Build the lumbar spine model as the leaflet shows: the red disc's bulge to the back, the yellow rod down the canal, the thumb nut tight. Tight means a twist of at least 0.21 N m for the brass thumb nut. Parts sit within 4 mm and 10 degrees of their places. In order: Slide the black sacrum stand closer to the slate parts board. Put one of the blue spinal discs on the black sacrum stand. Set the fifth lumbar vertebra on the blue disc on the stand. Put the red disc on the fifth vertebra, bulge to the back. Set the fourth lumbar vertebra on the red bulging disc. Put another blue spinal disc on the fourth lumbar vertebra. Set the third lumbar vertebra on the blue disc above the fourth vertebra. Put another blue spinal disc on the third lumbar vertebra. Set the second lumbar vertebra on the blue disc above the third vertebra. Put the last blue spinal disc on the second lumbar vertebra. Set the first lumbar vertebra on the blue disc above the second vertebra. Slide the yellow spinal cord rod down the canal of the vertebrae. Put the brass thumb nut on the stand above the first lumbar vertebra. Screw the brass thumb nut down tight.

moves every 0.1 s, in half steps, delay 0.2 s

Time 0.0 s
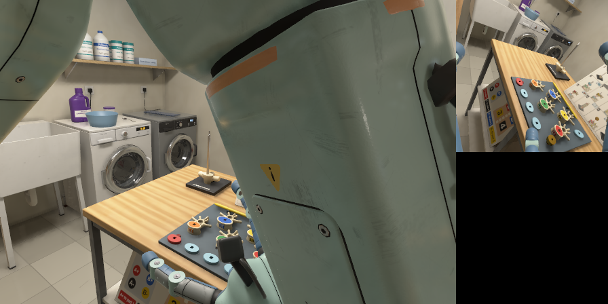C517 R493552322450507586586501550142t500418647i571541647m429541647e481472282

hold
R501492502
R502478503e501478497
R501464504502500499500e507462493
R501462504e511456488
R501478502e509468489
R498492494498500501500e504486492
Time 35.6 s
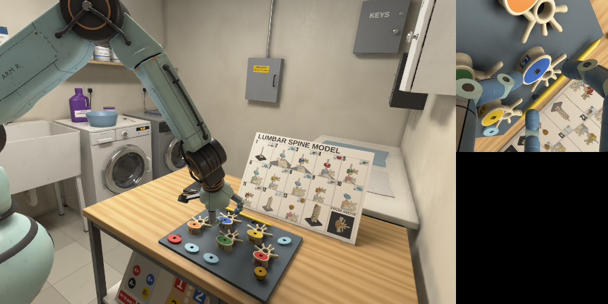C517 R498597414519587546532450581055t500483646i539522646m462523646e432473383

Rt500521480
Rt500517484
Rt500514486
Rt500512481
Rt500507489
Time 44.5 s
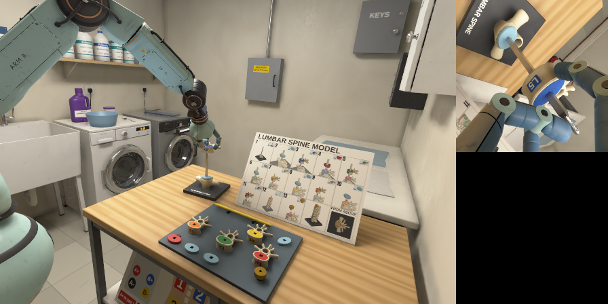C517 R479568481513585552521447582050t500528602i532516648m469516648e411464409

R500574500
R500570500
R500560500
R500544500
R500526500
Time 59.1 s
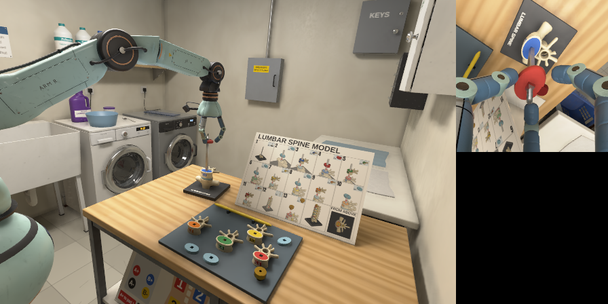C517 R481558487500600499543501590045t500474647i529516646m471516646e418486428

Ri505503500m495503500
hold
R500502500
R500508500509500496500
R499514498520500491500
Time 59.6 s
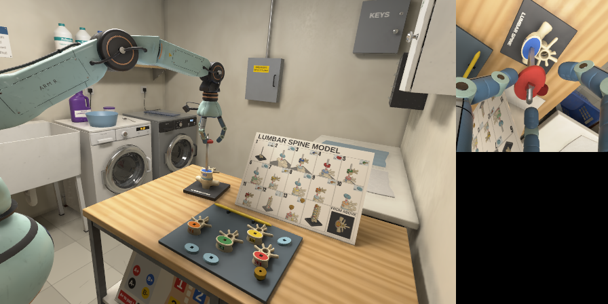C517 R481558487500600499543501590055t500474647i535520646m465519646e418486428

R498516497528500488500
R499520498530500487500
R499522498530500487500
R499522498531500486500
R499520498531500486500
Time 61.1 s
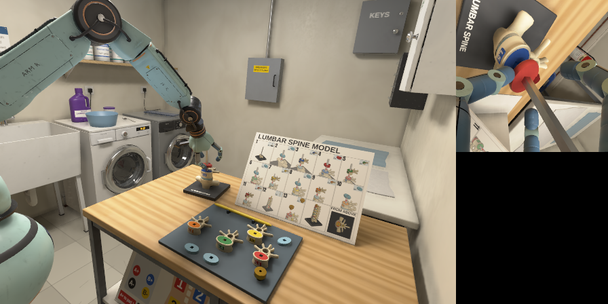C517 R481582487522586546537449578059t500470647i536521646m464520646e414471417

Rt500501500
hold
hold
R499502498
R497502495
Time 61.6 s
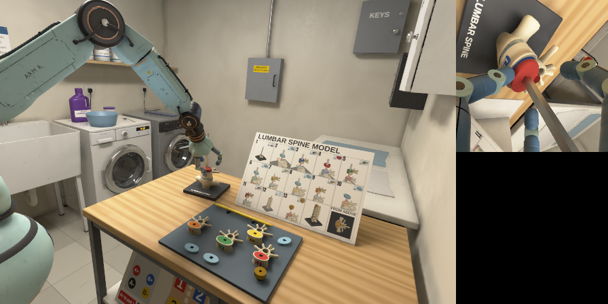C517 R481585487522586546537449578059t500470648i536521646m464520646e415473418

R495500493
R493498490
R491494480i501501501m499501501
R488490469500502500500
R488490445499504503500
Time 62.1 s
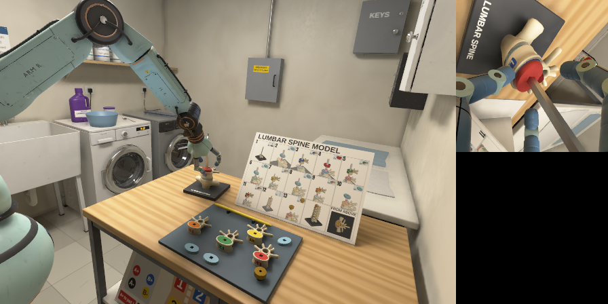C517 R479585484522586547536448578059t500470648i536521646m464520646e414472417

R491496421
R503504406498502501500
R514512400497504502500
R520518399498504504500
R522520402498504504500
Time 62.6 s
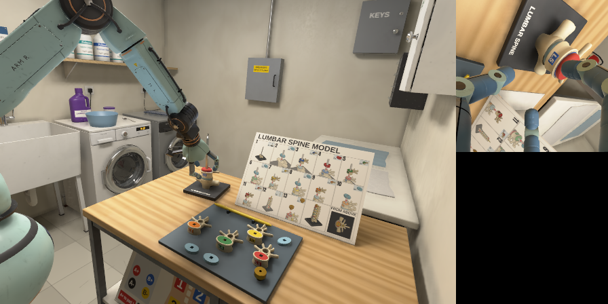C517 R478584465523586545539449577061t500470648i537522647m463521647e413465408

R525520400498504501500
R525520402497504499500
R525520400497506499500
R525518400
R524518401498504501500
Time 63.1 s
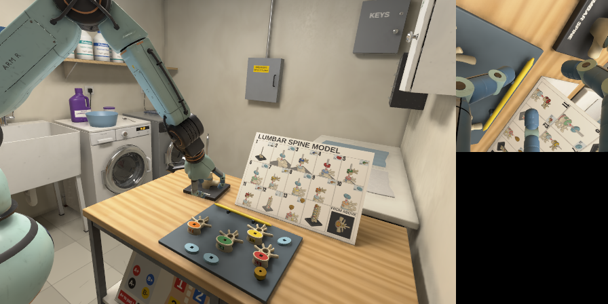C517 R485589438523587543543451576061t500470648i537522647m463521647e419464397

R525518402498506501500
R525518402497506499500
R525518400497504499500
R524516401499504498500
R524516405499506498500
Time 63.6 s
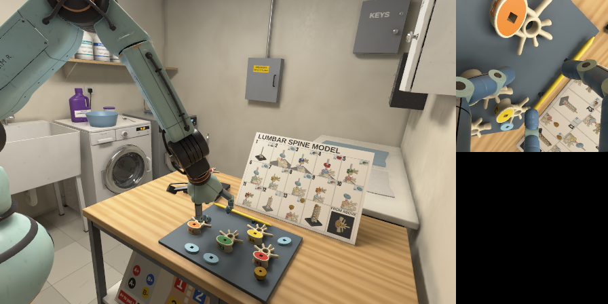C517 R492594411525588542546452574061t500470648i537522647m463521647e425466384

R519512426
R513508449
R505504475
hold
R500500500500502500500
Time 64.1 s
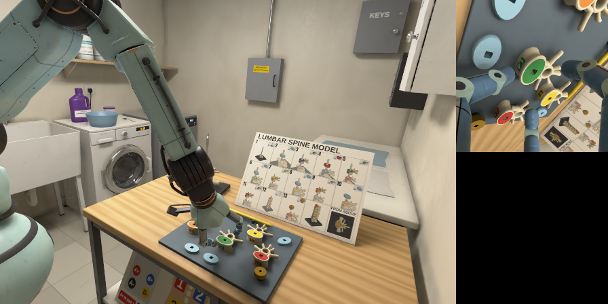C517 R497597391526588541548452573061t500470648i537522647m463521647e430470373

hold
hold
Rt500513499i502501500m498501500
Rt500517497
Rt500524489m499501500
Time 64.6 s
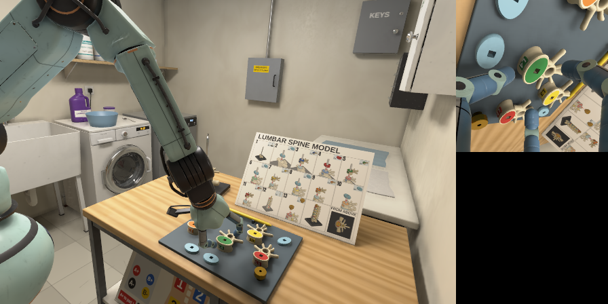C517 R497597390526588541548452573059t500474648i538522647m462521647e430470372

Rt500525484
Rt500523482
Rt500519484
Rt500515486
Rt500513487
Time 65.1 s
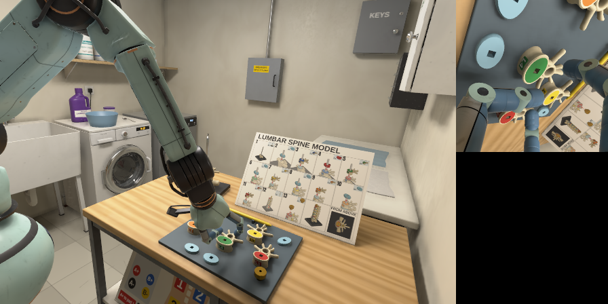C517 R497597390527588540548452573049t500508629i539522647m461522647e430470372

Rt500512481
Rt500508489
Rt500503493
Rt500500496
R500504500t500499498
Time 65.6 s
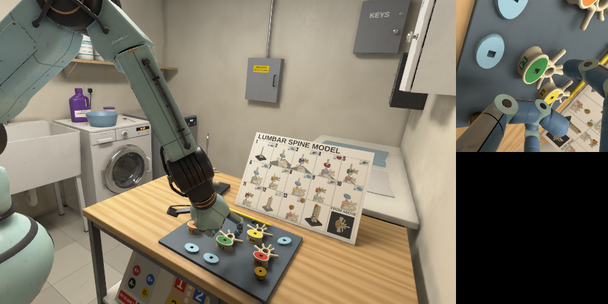C517 R497597390527588540548452573062t500528607i539522647m461522647e430470372

R502518503t500500497
R505534507t500500497
R503540508500498500500t500500496
R502538506t500500497
R499532503t500500498
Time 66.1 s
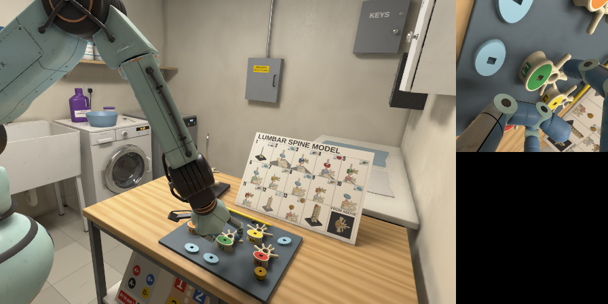C517 R497602391526588541548452573062t500527601i539522647m461522647e433473372

R500524500
R500514500
Rt500500501
Rt500501502
hold
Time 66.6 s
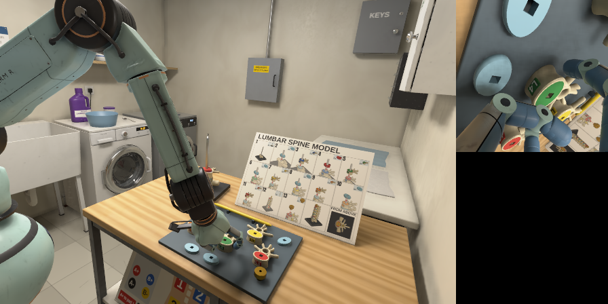C517 R497609392526587541548452573062t500527599i539522647m461522647e437478373

Rt500501502i492495500m509495500
Rt500500502i490494500m510494500
Ri490494500m509495500
hold
Ri491496499m508497499
Ri488496498m511495498
Ri486496497m514494497
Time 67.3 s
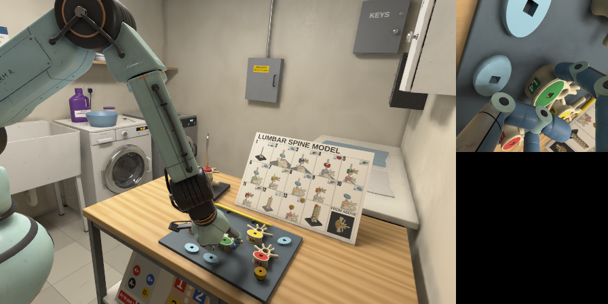C517 R497608392526587541548452573051t500528603i532517647m468518647e437478373

Ri484497496m515495496
Ri484498496m516496496
Ri483499496m516498496
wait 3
R501486502
R499468506
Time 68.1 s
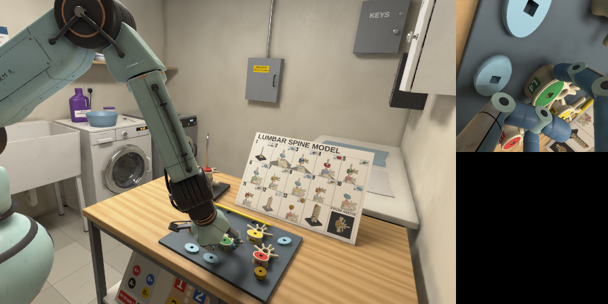C517 R497608392526587541548451573049t500528603i530516648m470516647e437478373

R495444518500498500500
R493426532502496499500
R490418548502496499500
R486422561503496501500
R485428569503494501500
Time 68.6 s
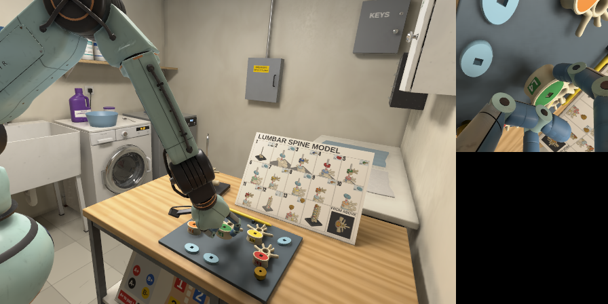C517 R496597395526587541546451574049t500528603i530516648m470516647e430470375

R485430574
R485432574500496500500
R484432575502494499500
R483432577503494501500
R481434579503496501500
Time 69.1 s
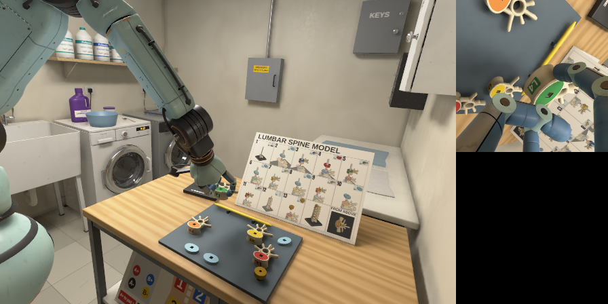C517 R493577414525587543544450575049t500528603i530516648m470516647e417459383

R483436577503496501500
R483436577502496499500
R483440580502496499500
R484442582
R482448583501496502500
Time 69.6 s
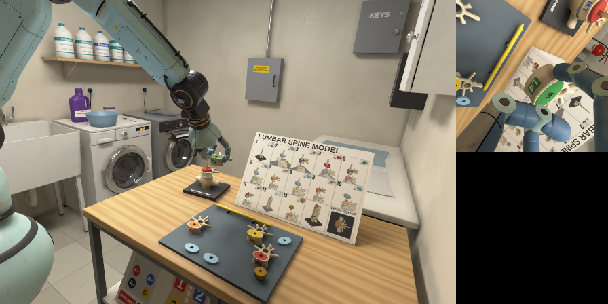C517 R488559435524586545540449576048t500528603i530516648m470516647e405453389

R481452589
R482462593502496499500
R482470597
R482482597502496499500
R482490593
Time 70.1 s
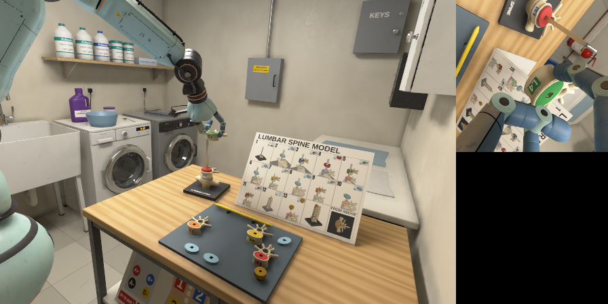C517 R483546459522586546538449577049t500528603i530516648m470516647e399452395

R486496575
R490498553
R494500526
hold
R500500500
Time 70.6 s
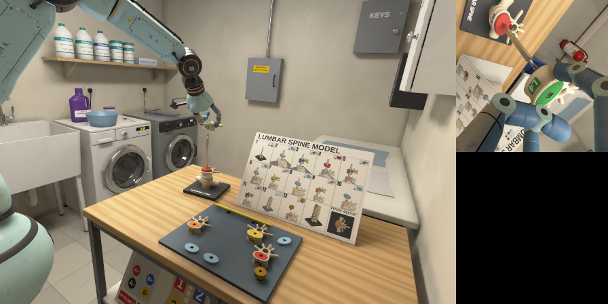C517 R479543481522586547536449578049t500528603i530516648m470516647e400455404

hold
hold
R501504497500498500500
R501508497500496500500
R501510497500496500500
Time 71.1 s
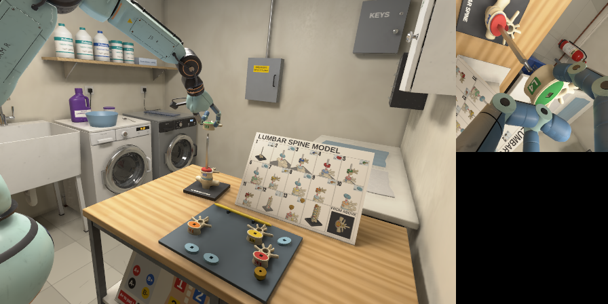C517 R479543482522585547536448577048t500528603i530516648m470516647e400455404

R501510497502496499500
R501510497502496499500
R501510497500496500500
R500508500
R500508500
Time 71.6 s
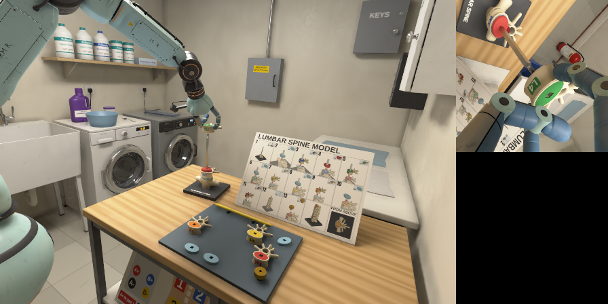C517 R479546482521585548533448578049t500528603i530516648m470516647e401456404

R500508500
R500506500
R500506500
R500508500
R500508500
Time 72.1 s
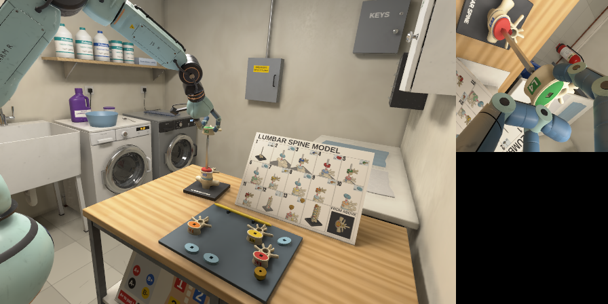C517 R479548482520585548532448579049t500528603i530516648m470516647e402457405

R500510500
R500510500
R500510500
R500510500
R500512500
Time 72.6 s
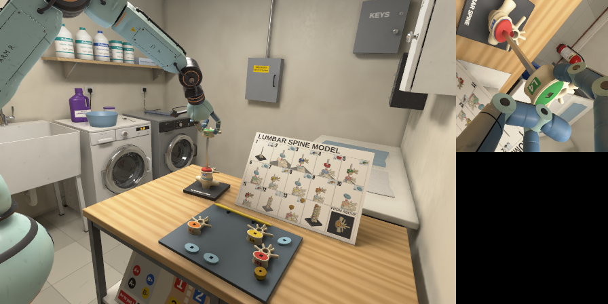C517 R479550482520585548533448579049t500528603i530516648m470516647e403457405

R500512500
R500510500
hold
R500502500
hold
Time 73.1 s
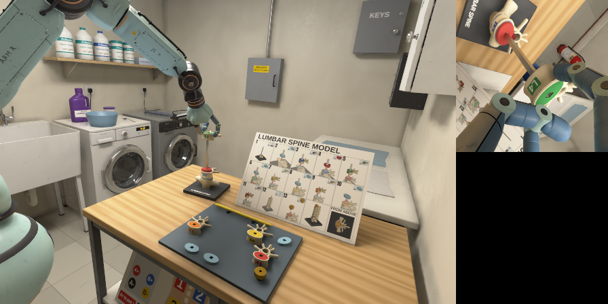C517 R479553482520585548532448579048t500528603i530516648m470516647e404458406

hold
R500520500
R500544500
R503562501
R501570502
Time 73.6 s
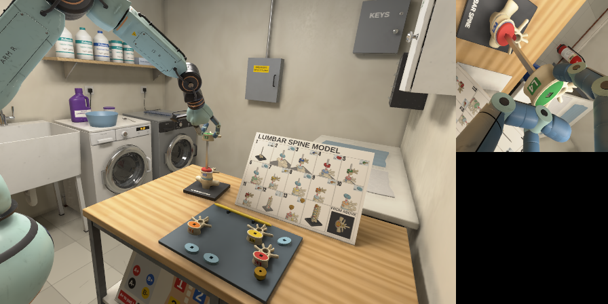C517 R478555482520585548532448579049t500528603i530516648m470516647e404458406

R500574500
R500576500
R501570502
R503562501
R502544499
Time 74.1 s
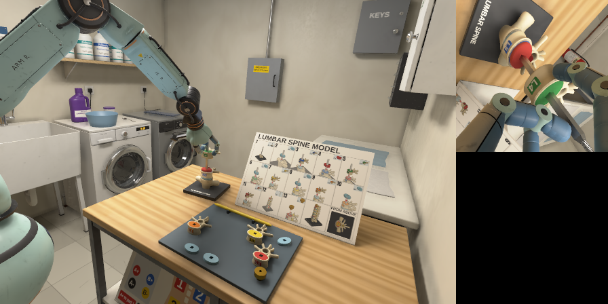C517 R478574482520585548532448579048t500528603i530516648m470516647e411465411

R500526500
R500510500
hold
hold
Ri507505500m491505500
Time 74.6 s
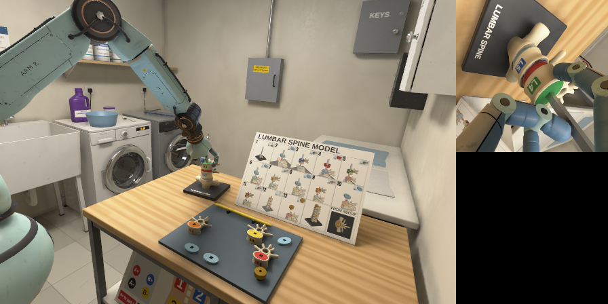C517 R478584482520585548532448579048t500528603i530516648m470516647e414470414

Ri511506500m490506500
Ri511506500m489506500
R501502502i509505500m492505500
Ri502502500m498502500
R500500500i498500499m501501499
Rm502500499
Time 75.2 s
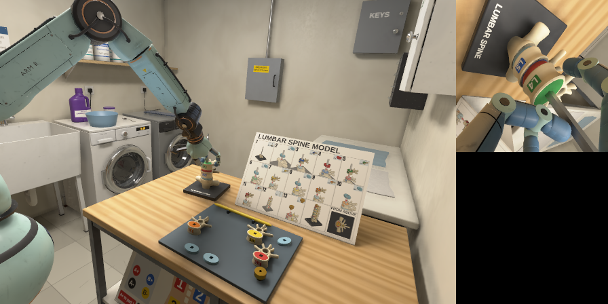C517 R479584482520585548532448579065t500528603i541522648m459522647e415470414

hold
Rm501500500
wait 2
R494500485497500499500
R486502466494502502500
R478502440492504506500
R475504418487504509500
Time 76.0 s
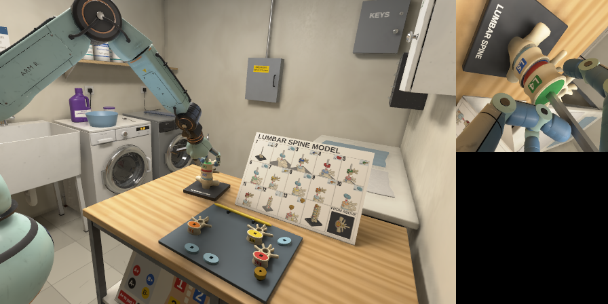C517 R478584480520586547532449580063t500528603i539522647m461523647e414469413

R479508403484504509500
R484512397481506508500
R493514395481506511500
R502516394481506511500
R509518394482506510500
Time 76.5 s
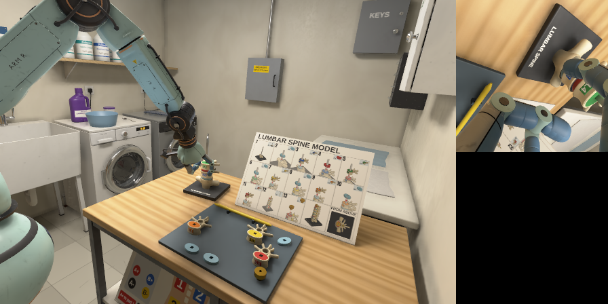C517 R473586458516592537539460583063t500528603i539522647m461523647e412463406

R513520396481506508500
R514522393480508509500
R513522396481508511500
R513522396481508511500
R513522396480508509500
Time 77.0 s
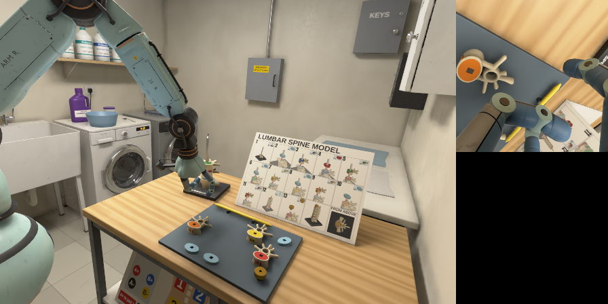C517 R475591429510597521546477586063t500528603i539522647m461523647e416462398

R513520396481508508500
R512520402481508508500
R510516420486506507500
R506510445491504504500
R504506471494502502500
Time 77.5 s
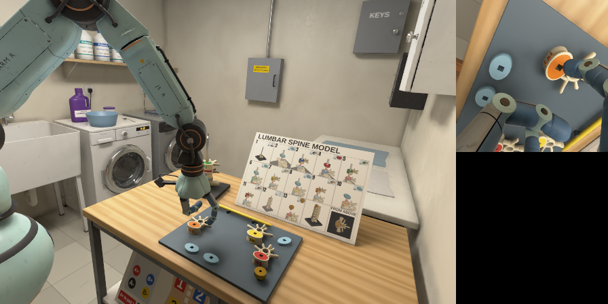C517 R478597401502600504554495584063t500528603i539522647m461523647e423465390

hold
hold
hold
Rt500490517i489494500m511494500
Rt500456540
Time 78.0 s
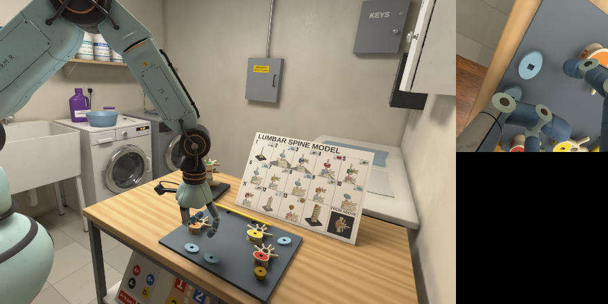C517 R479598393500600500556500583063t500528603i539522647m461523647e425466387

Rt500448538
Rt500459522
Rt500477507
Rt500490502
hold
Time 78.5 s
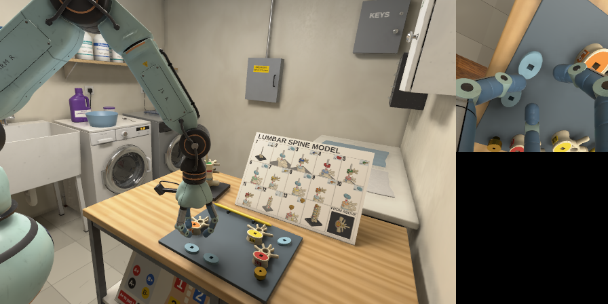C517 R479598393500600500556500583043t500479644i529517647m471517647e425466387

Rt500497501
R500504500
R500518500
R500532500
R500540500
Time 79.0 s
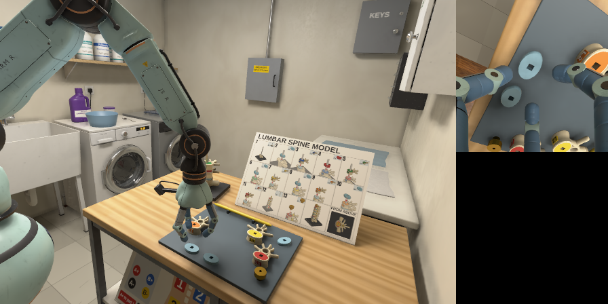C517 R479598393500600500556500583049t500468647i529516647m472517647e425467387

R500540500
R500534500
R500528500
R500516500
hold
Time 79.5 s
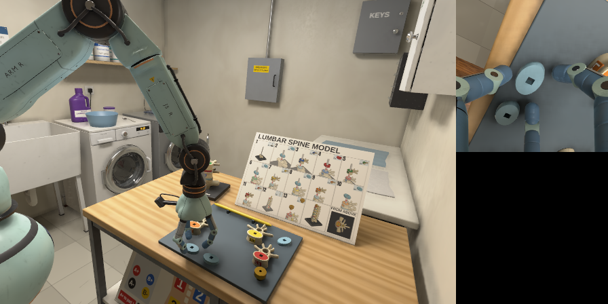C517 R479608393500600500556500583050t500467647i529516647m472517647e430472388

hold
Rt500513500i489494500m510494500
hold
Rt500512500i489494500m511494500
R501502502t500504498i499500499m501500499
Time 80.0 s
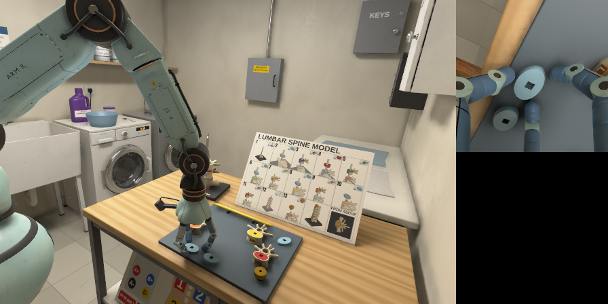C517 R479610393500600500556500583040t500472648i524514647m476514647e431473389

Rt500506496i496498496m504498496
Rm504497496
R501502502
Rt500506498i496497498m504497498
Rt500506498i495496498m506496498
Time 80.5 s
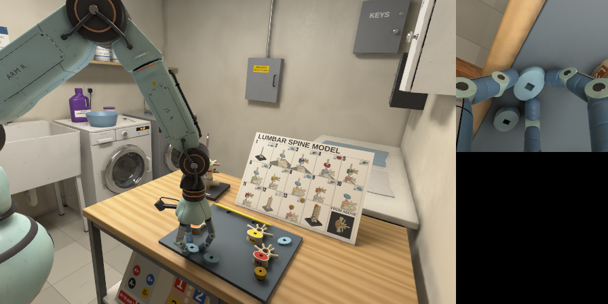C517 R479610393500600500556500583032t500475646i520512645m480512645e431473389

Rt500507497i494495497m507495497
Rt500508497i493494497m508494497
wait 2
R501484502500498500500
R502466506
R503442518498498501500
R506426533498498504500
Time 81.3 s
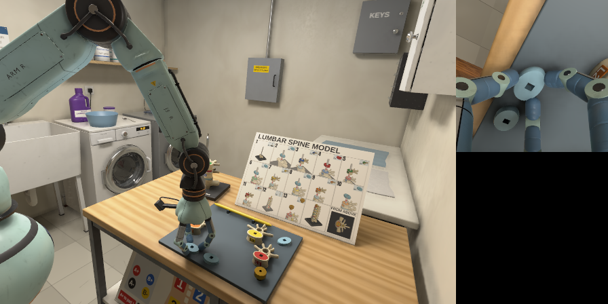C517 R479609394500600500555500583031t500476646i519512645m481512645e430473388

R509420552499498506500
R513422564497496507500
R514426573
R515430577498496504500
R516432579
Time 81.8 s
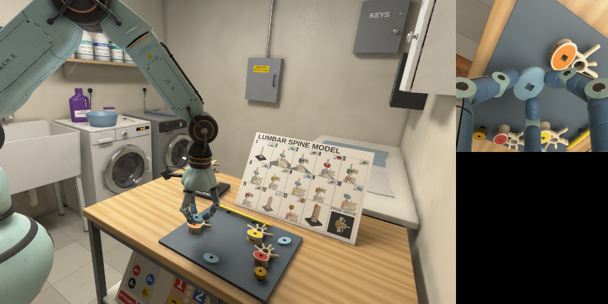C517 R481589404497600498553503585031t500475646i519512645m481512645e422465392

R516434579499496503500
R514436580501496502500
R513436581501496502500
R511436582501496502500
R511438582500496500500t500509497i494493497
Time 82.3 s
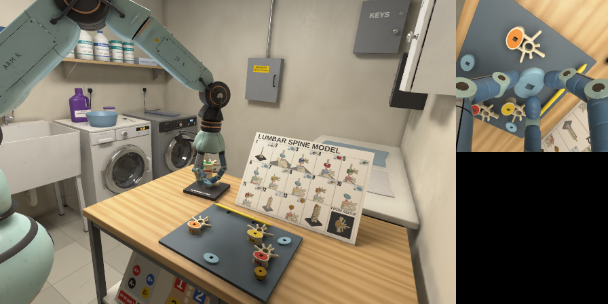C517 R485571426495600497550505586029t500476646i519512645m482511645e417464399

R509440584502496499500
R509440586502496499500
R507446588502496499500
R503452593503496498500
R500462595503496498500
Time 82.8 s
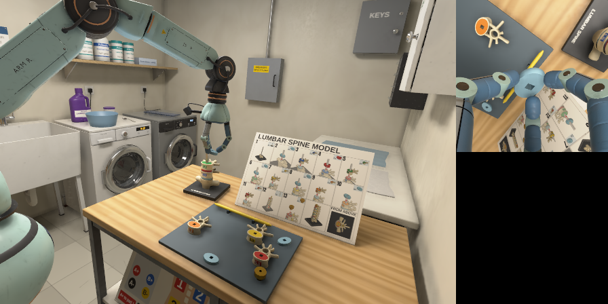C517 R487553448495600497547505588029t500476646i519512645m482511645e417468408

R496472600503496498500
R493484602502496496500
R491492599504496495500
R490500577
R492504552503498498500
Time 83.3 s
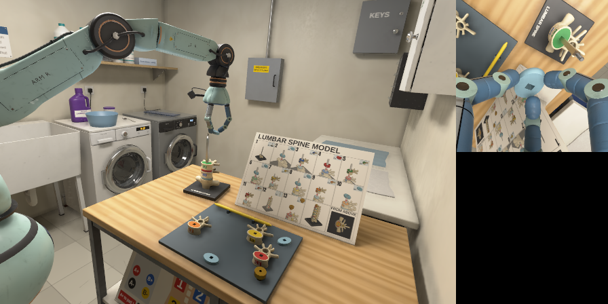C517 R487544475498600498544503590029t500476646i519512645m482512645e420481421

R497504527
R500502510
Ri494492497
R500500500
R499500498501500497500
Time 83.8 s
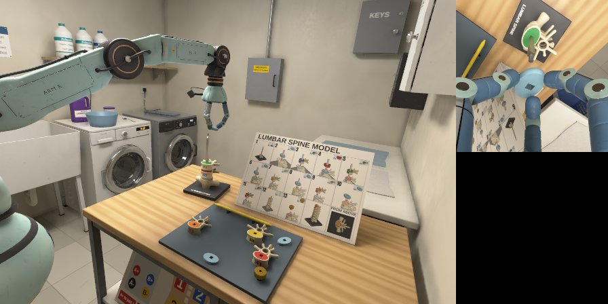C517 R485544487500600500542500591029t500476646i519512645m482512645e422491428

R490506500499500488500
R477512499498500480500
R472514498498498477500
R476514497498498477500
R484510499500500486500
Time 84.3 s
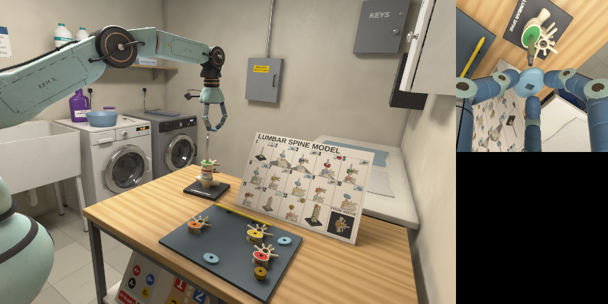C517 R483545487508600499542497591029t500476646i519512645m482511645e416482426

R496502501501500494500
R500500500
hold
hold
hold
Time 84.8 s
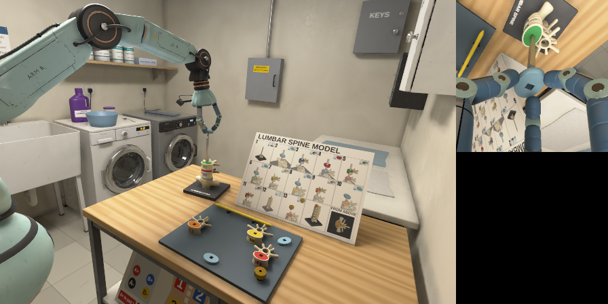C517 R480547487519598499541493591029t500476646i519512645m483511645e409473424

R501504502
R501508502
R500508500i494492497m504495498
R500506500
R500506500
